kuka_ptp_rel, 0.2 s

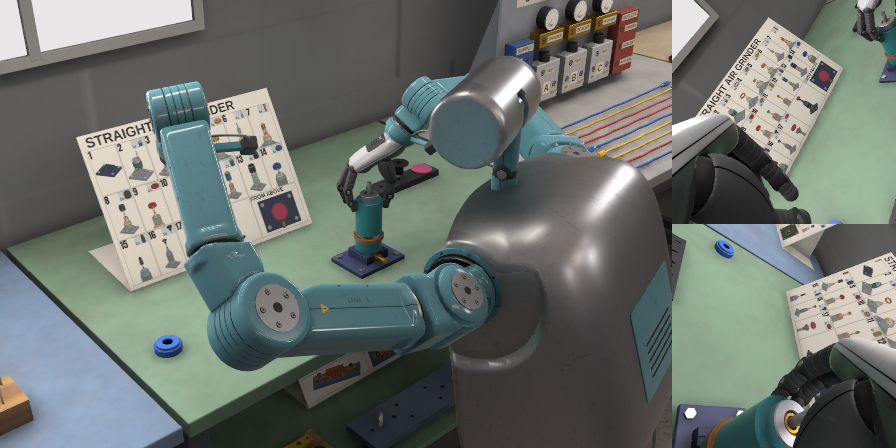R joints 118 47 -73 132 81 -80 50, 468 -104 129, 2 -3 -100, 80 60 0, 44, tips 14 16 124, 24 75 125, 6 76 125. L joints 151 68 -88 94 119 -92 -8, 490 329 293, 0 0 -100, -71 71 0, 3, tips 15 -34 124, 16 -60 126, 6 -44 74. Torso joints 116. Base. Camera -281 1116 861, 49 -73 -48, -83 -56 -1

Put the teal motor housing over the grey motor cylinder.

R: PTP_REL {A1 3.99, A2 -6.93, A3 -3.71, A4 0.80, A5 -3.92, A6 -12.74, A7 26.39}
R: GRIP(28.9)
R: SET_thumb({thumb_x 1.3, thumb_y -2.5, thumb_z 1.8})
L: PTP_REL {A1 -0.16, A2 0.12, A3 -0.07, A4 0.18, A5 -0.04, A6 0.16, A7 -0.02}
L: GRIP(3.2)
SET_torso({t1 1.2})
